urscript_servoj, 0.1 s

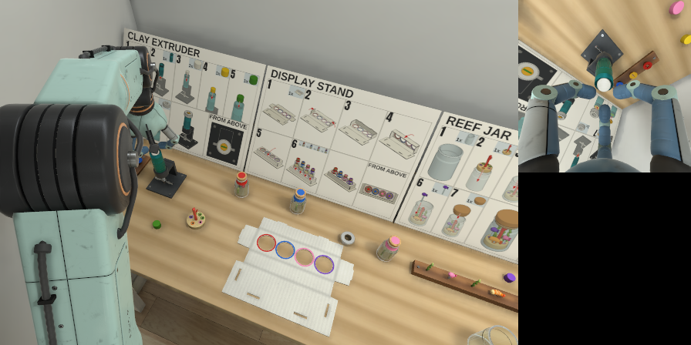R joints -32 19 90 -3 54 -74, 451 295 147, 11 12 -99, -30 95 9, 27, tips 0 -22 132, 19 11 133, -18 11 133. Torso joints 201. Base. Camera 42 -145 755, 57 22 -79, 40 -92 4
servoj([-0.5607, 0.3260, 1.5665, -0.0579, 0.9384, -1.2941])
rq_move(206)
set_thumb([0.000, -0.022, 0.132])
set_index([0.019, 0.011, 0.133])
set_middle([-0.018, 0.011, 0.133])
set_torso([0.201])
set_base([0.000, 0.000, 0.0000])

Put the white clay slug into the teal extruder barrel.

servoj([-0.5599, 0.3247, 1.5698, -0.0575, 0.9360, -1.2951])
rq_move(202)
set_thumb([0.000, -0.023, 0.132])
set_index([0.020, 0.012, 0.133])
set_middle([-0.019, 0.011, 0.133])
